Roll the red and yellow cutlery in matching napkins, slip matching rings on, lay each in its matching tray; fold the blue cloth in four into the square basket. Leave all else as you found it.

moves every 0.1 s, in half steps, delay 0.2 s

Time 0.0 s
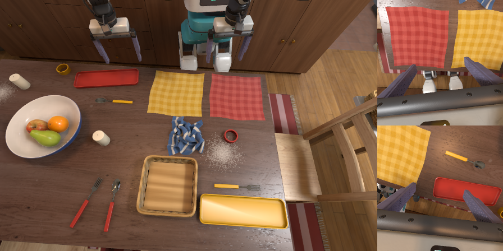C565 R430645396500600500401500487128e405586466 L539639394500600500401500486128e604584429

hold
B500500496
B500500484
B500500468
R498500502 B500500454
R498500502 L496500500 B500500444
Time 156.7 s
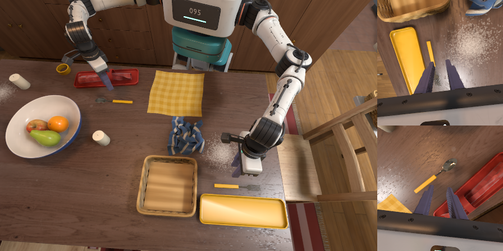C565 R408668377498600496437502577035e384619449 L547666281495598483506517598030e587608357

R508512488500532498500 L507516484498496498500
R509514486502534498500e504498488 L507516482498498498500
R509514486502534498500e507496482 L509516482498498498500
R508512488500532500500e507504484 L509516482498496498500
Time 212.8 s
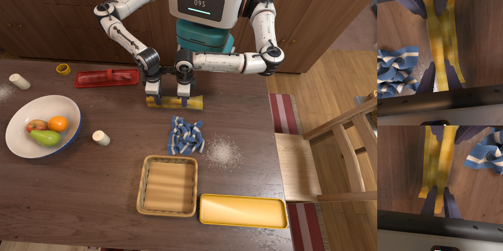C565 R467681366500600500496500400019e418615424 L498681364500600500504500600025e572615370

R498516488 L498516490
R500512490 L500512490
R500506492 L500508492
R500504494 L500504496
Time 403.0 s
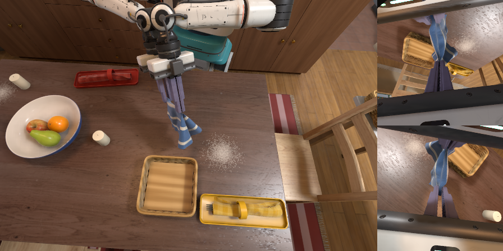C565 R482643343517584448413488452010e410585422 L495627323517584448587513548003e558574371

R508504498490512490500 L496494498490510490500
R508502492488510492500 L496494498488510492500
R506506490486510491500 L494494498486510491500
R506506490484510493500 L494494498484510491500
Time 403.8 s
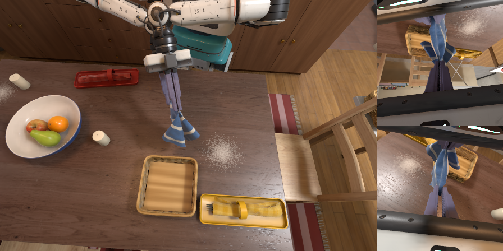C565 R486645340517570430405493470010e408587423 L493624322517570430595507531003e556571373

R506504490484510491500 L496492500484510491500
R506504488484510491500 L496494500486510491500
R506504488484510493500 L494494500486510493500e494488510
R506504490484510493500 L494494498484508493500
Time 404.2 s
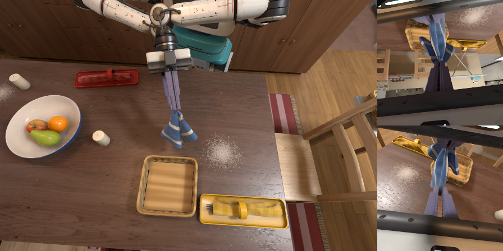C565 R487646338516560422403496477010e408591421 L492623322516560422597504522003e556569374

R506504492486508493500 L496494498486508493500
R504504492488506494500 L496496500488508494500
R504502494492506496500 L498496500492506496500
R502502496494504498500 L498496500494504498500
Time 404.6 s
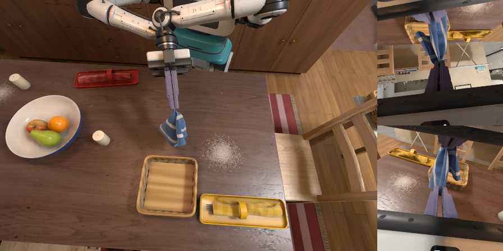C565 R488646336513550415401499484010e410597417 L491621322513550415599501516003e555567376

hold
hold
hold
hold
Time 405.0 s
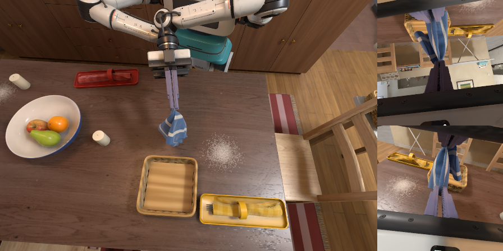C565 R489647335512547412401500487010e410600416 L491621322511547412599500513003e555567376

hold
hold
hold
hold
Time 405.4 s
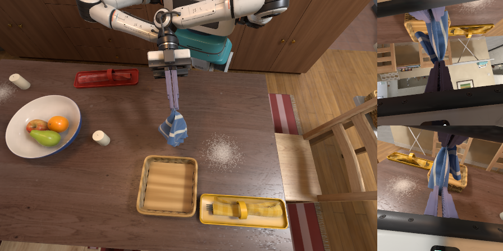C565 R489647335512547412401500486010e410599416 L491621322511547413599500513003e554567376

hold
hold
hold
hold
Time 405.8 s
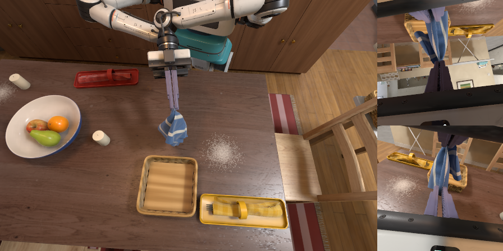C565 R489647335512547412401500486010e410599416 L491621322511547413599500513003e554567376

hold
hold
hold
hold
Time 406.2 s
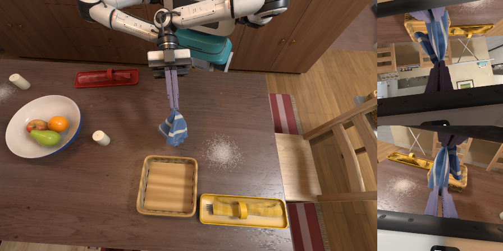C565 R489647335512547412401500486010e410599416 L491621322511547413599500513003e554567376

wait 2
R500498502502500502500 L500500502502498500500
R498496506506498504500 L500500502506498502500
R494492510510494506500 L502500502510496506500
R492488512514492509500e495460518 L506500504514492511500
R491484514518490511500 L506498506516490511500
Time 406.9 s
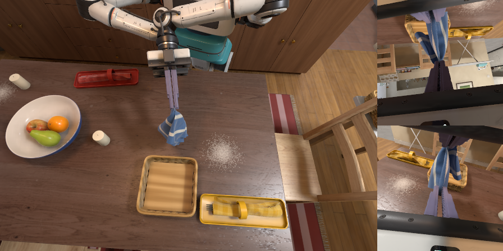C565 R488646336512550414401498485010e410598416 L491621322512550414599501515003e555567376

R491484516520490513500 L506498506518490513500
R489484516520490513500 L506500506520490513500
R489482516518490513500 L506500506520490513500
R489482518518490513500 L506498506518488513500
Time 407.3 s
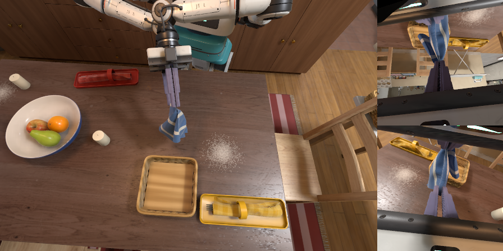C565 R486643339513562422403492477010e409589421 L492620323513561422597508523003e557568375

R489484518520488513500 L506496506518488513500
R489484518520488513500 L506498506518490513500
R489482518519490515500 L506498506518490513500
R489484518517490515500 L506498506518490513500
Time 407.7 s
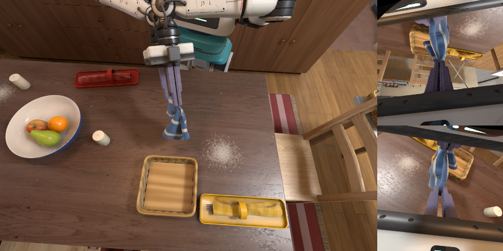C565 R484639343513573433406487467010e409583424 L493620325513573433594514532003e559569374

R489484516517490515500 L504498508517490515500
R489482514515488515500 L504498508515488517500
R492482512511488516500 L508498508511486516500
R492484508507488518500e518478501 L508498510507486518500e524496499
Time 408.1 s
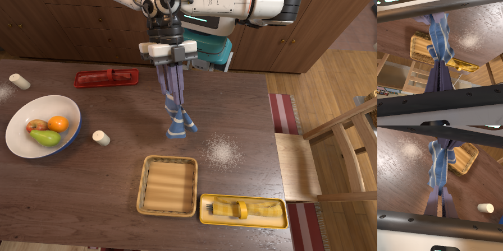C565 R481635347509583445411482458010e411579425 L494620326509583445589519542003e562570372

R492482504503486520500 L508496512503486518500
R494480504501486520500 L510496512503486520500
R494482504503486520500 L508498512503486520500
R494482502503486522500 L508498512503486520500
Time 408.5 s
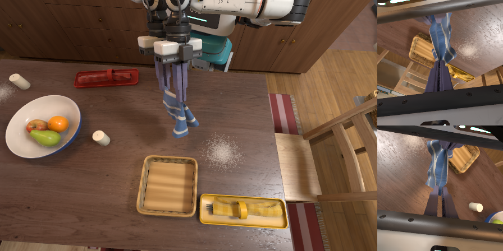C565 R480631348503586449420472448010e415574425 L496619329503586449580528552003e567570372

R492482502501486522500 L508496512503486520500
R492480502501486520500 L510496512503486520500
R494480502501486520500 L508498512501486520500
R494482502503486520500 L508498512501484520500
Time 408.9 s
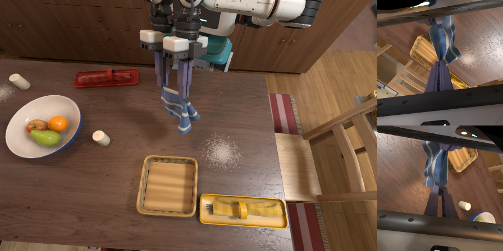C565 R478627349494587451432461439010e419571424 L498618331494587451569539561003e575571371

R494480502503486520500 L508496510503486520500
R494480502501486520500 L508496510503486520500
R494482502501486520500 L510496512503486520500
R494480502501486520500 L509496514501486520500e532498507
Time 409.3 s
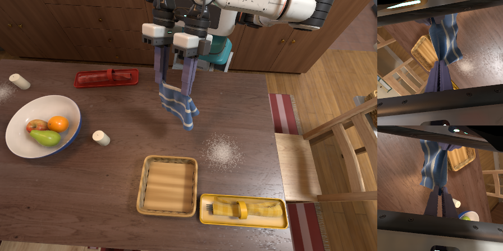C565 R477622349486586451446452431010e423568424 L500618334486586451554548569003e582572371

R498480502499486520500 L509496514499484518500
R502480504495484520500 L507494514497484518500
R504480502493484518500 L507494516495484518500
R506478502493484516500e512482512 L507494518495484518500
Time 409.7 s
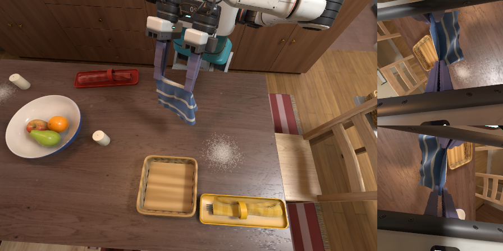C565 R476618350479583449462445426010e426565424 L502617337479583449538555574003e589572372

R508478502493484518500 L509492516493484518500
R510478504493484518500 L511492516493484516500
R508478504493484518500 L509492518493484516500
R508478502493482518500 L509494518493482518500
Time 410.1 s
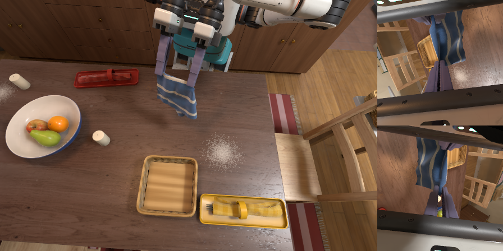C565 R477613350474577442480437425010e429562426 L503615341474577442520563575003e595572374

R508478502493482518500 L509494516493482518500
R510478502493484516500 L511492516495484518500
R510478502493484516500 L511494518495484516500
R510478502493484518500 L509494518493484516500
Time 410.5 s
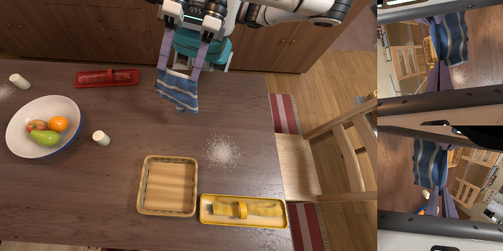C565 R479608351473570435499432427010e430559428 L506614345472571435502568573003e598572376

R508478502493484518500 L509492518493484518500
R508480504495486516500 L509492516493484516500
R506482502495486514500 L509494514495486514500e500486510
R504488502496490510500 L506496510498490510500
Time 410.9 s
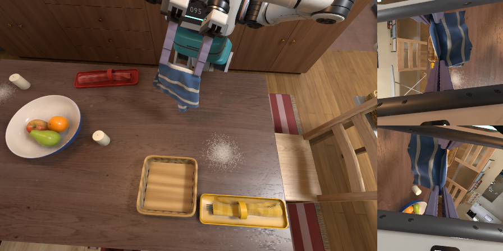C565 R481603352472563428517429431010e431557430 L508612349472563428483571569003e599570377

R504492502498494506500 L504498506498494506500
R502496500
hold
hold
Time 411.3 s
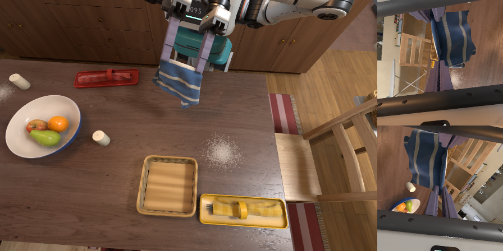C565 R482601352473560425526429434010e431556432 L509611351473560425474571566003e599568379

hold
L500500500500500500537
hold
hold
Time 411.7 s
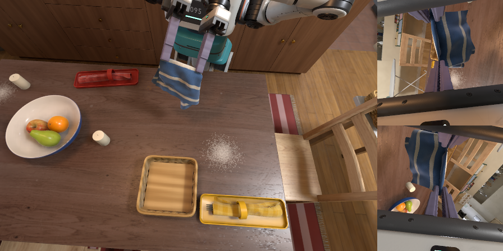C565 R482601352473560425526429434010e431556432 L509611351473560425474571566003e599568379

hold
hold
hold
hold
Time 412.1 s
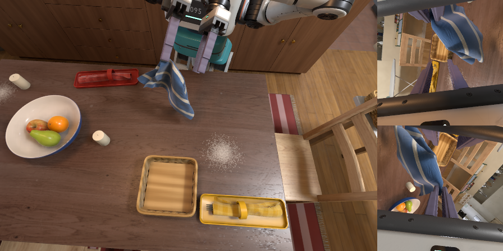C565 R482601352473560425526429434010e431556432 L509611351473560425474571566040e599568379

hold
hold
L502500500
L506502500500500498500
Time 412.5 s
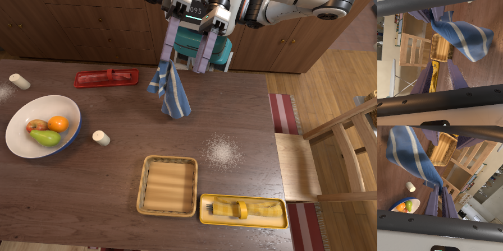C565 R482601352473560425526429434010e431556432 L509611351473560425474571566040e599568379

L516502503500500494500
L530502505501500486500
L544504508501500480500
L556504508501500476500
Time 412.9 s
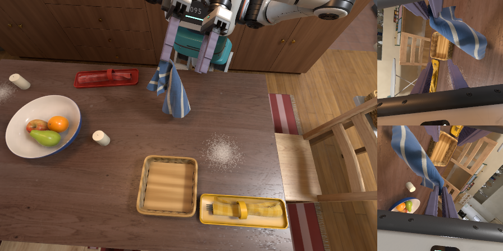C565 R482601352473560425526429434010e431556432 L512612351475561425477572566040e600568379

L560506508501500474500
L562506510503500472500
L560508510503500472500e523498517
L554518510505500478500
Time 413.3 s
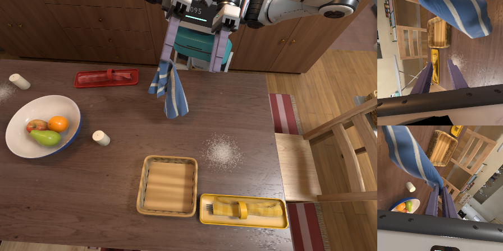C565 R482601352473560425526429434010e431556432 L524613353486565425491574566040e605568381

L548528510509500484500
L540540510512500490500
L532552511514500495500
L528556511516498497500
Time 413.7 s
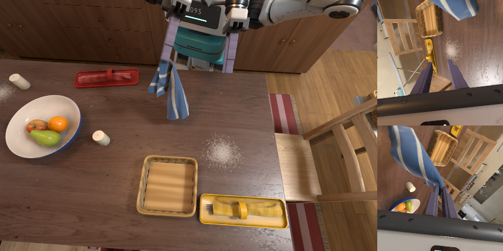C565 R482601352473560425526429434010e431556432 L536617356496570429502571570040e610570384

L526554511516498499500
L524550511516500499500
L520544511514500501500
L514532507510500500500e518516505
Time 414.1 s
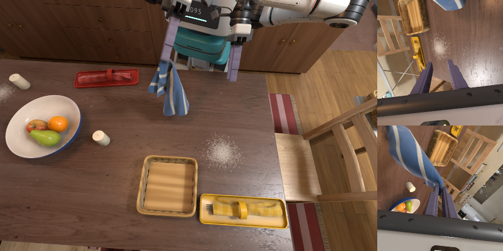C565 R482601352473560425526429434010e431556432 L542630358498578438503562578040e616577383

L508518502
L502506502502500500500
L500502500
L500500500
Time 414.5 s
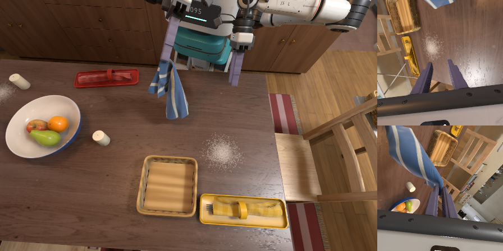C565 R482601352473560425526429434010e431556432 L544636359497582442503558582040e620581383

hold
hold
hold
hold
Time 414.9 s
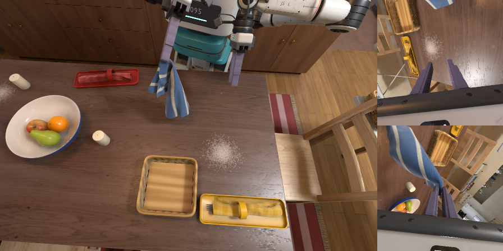C565 R482601352473560425526429434010e431556432 L545636360497582443503557582040e620581383

hold
hold
hold
hold
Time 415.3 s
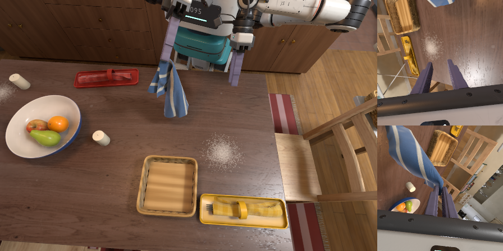C565 R482601352473560425526429434010e431556432 L545636359497582443503557582040e620581383

hold
hold
hold
hold
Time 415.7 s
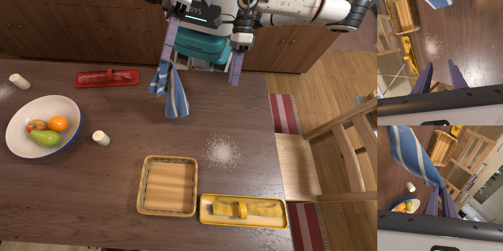C565 R482601352473560425526429434010e431556432 L544636359497582443503557582040e620581383

hold
hold
hold
hold
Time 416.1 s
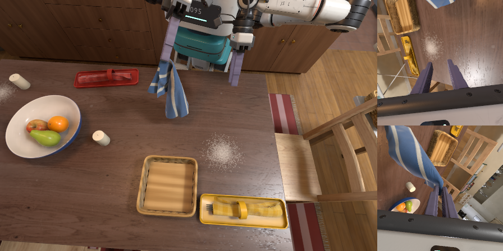C565 R482601352473560425526429434010e431556432 L544636359497582443503557582040e620581383

hold
hold
hold
hold
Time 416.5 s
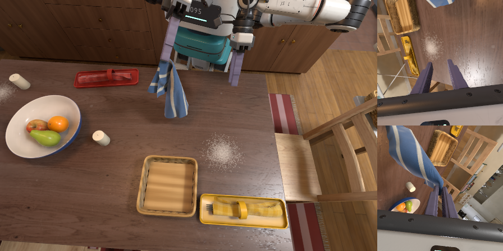C565 R482601352473560425526429434010e431556432 L544636359497582443503557582040e620581383

hold
hold
hold
hold
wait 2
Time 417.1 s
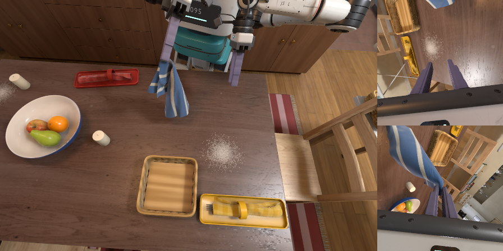C565 R482601352473560425526429434010e431556432 L544636359497582443503557582040e620581383

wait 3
R500502500500502498500
R500506498500504496500
R498510498500508494500
R496514496500510490500
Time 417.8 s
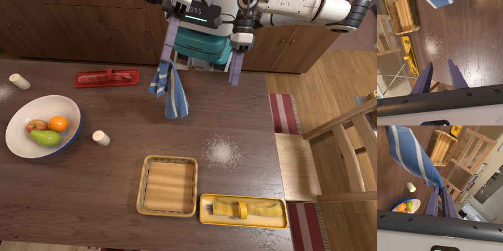C565 R482601352473560425525429434010e431556432 L544636360497582443503557582040e620581383

R498516496501512486500
R496518496501514486500
R496520496503514486500e504502494
R498520496503514486500
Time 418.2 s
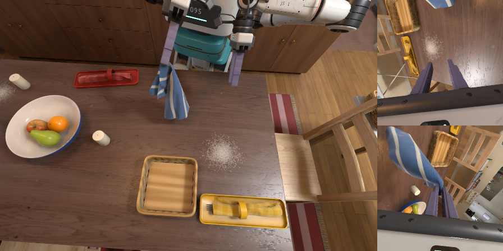C565 R482604351472563427513428432010e432557430 L544636359497582443503557582040e620581383

R498518496501514486500
R498518496501514486500
R496518496503514484500
R496518494503514486500
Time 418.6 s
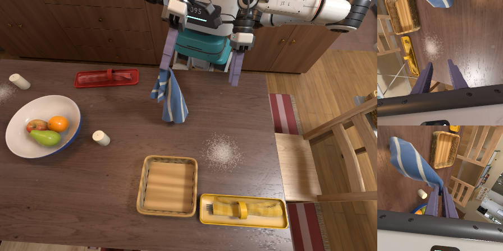C565 R481609350471567431498428431010e433558428 L545636359497582443503557582040e620581383

R496518494500512488500
R496520492500510490500
R492520488500506492500
R491520486
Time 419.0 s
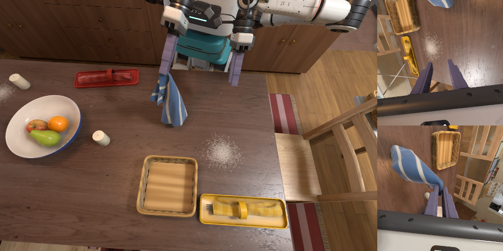C565 R480613349471570435483430431010e432560426 L545636359497582443503557582040e620581383

R489518484
R491518482500500500500
R489518482
R489520484
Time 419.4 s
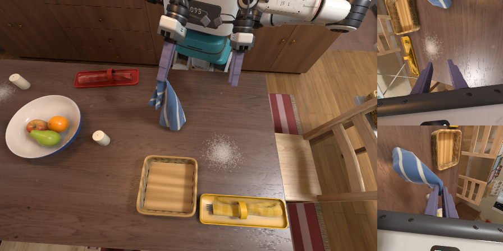C565 R478617346472571436480430431010e431563424 L544636360497582443503557582040e620581383

R489520484
R491518482
R489518482
R489520482e498506496
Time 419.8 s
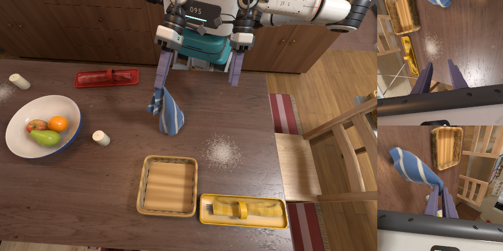C565 R476621342472571436480430431010e430565422 L544636359497582443503557582040e620581383

R489518482500500498500
R489518482502500496500
R489520482504498492500
R489520482504498490500
